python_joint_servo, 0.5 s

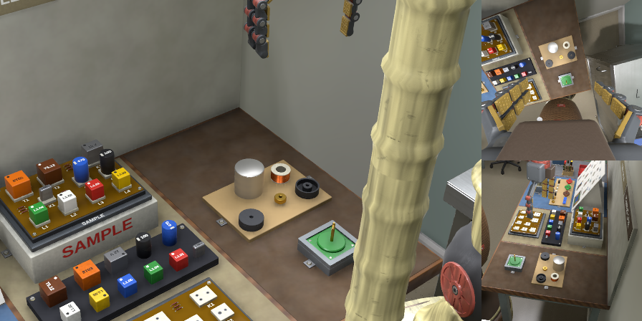R joints -1 2 15 100 0 62 -3, 532 9 1174, 0 0 -100, 8 -100 0, 131. Torso joints 251. Camera -397 452 1744, 74 -28 -61, -33 -94 3
arm.servo_j([-0.017, 0.035, 0.264, 1.752, -0.002, 1.090, -0.061])
arm.gripper.move(0.131)
torso.move(0.251)

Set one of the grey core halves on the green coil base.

arm.servo_j([0.049, 0.155, 0.365, 1.751, 0.001, 0.865, -0.504])
arm.gripper.move(0.069)
